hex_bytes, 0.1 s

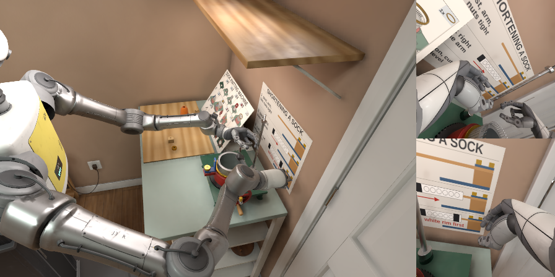R 286 740 608, 28 85 44, 95 -31 0, 22, tips 15 31 135, 26 70 136, 7 70 135, -11 44 71. L 211 710 777, 43 0 -90, -90 -5 -43, 30, tips 15 -28 134, 26 -74 136, 7 -74 135, -11 -43 71. Base. Camera 898, 3 66 75, 100 -4 0

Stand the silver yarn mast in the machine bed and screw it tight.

800800800800800800C848008008008008008008008008008008008008038027F9800800800B73800800800800800800800800800800800800800800800
